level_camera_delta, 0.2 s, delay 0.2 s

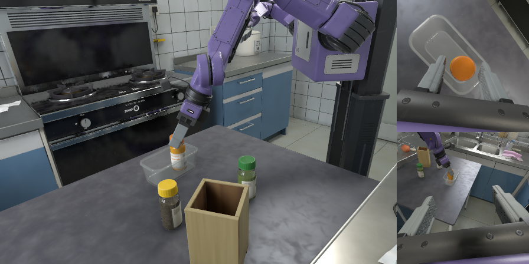R 121 70 1106, -52 27 -81, -84 -31 44, 94. L -78 301 658, -48 88 6, 13 0 99, 56. Camera 1138, -3 40 92, 100 7 0

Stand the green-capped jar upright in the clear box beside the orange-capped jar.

R500500500 L547459471500480501500
